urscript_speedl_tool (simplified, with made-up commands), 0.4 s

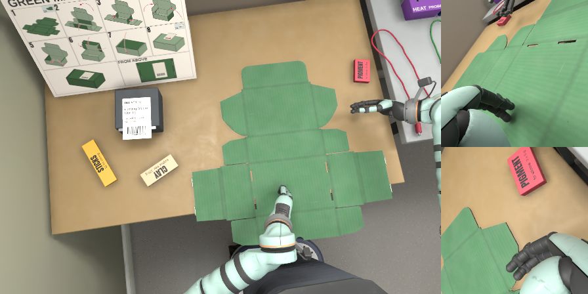R 365 908 287, -99 5 -10, 0 91 42, 31, tips 13 18 105, 18 61 105, 4 61 105. L 159 971 28, 0 100 0, -25 0 -97, 81, tips 12 10 103, 18 -89 104, 3 -81 106. Base. Camera 1810, 0 98 20, 100 0 0

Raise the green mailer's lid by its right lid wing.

right: speedl(in_tool([0.000, 0.000, 0.000, 0.00, 0.00, 0.00]), a=5)
right: rq_move(157)
right: set_thumb([0.000, 0.000, 0.000])
right: set_index([0.000, 0.000, 0.000])
right: set_middle([0.000, 0.000, 0.000])
left: speedl(in_tool([0.000, -0.100, 0.010, 0.00, 0.00, 0.13]), a=5)
left: rq_move(0)
left: set_thumb([0.000, 0.000, 0.000])
left: set_index([0.000, 0.000, 0.000])
left: set_middle([0.000, -0.023, -0.002])
set_base([0.000, 0.000, 0.000])
